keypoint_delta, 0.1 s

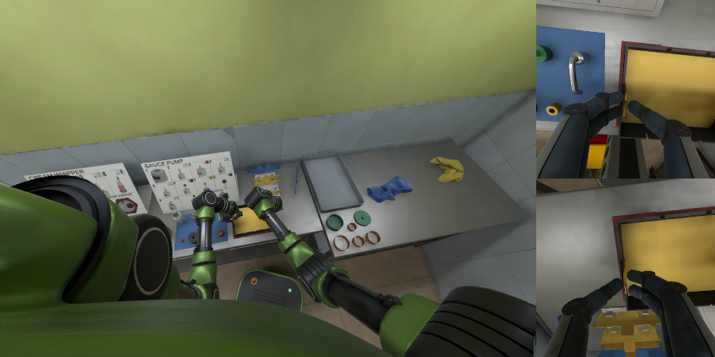R 21 870 355, -1 100 10, -98 1 -18, 5, tips 0 -12 145, 12 11 146, -12 10 146. L -178 872 320, 1 100 0, 98 -1 18, 6, tips 0 12 144, 12 -11 146, -12 -11 146. Base. Camera 940, 0 84 54, 100 0 0

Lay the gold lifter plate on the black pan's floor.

R502483502522499504480500497t500489500i500510500m500510500 L501483502518500503479499497t500510501i500490500m500490500 B500500500
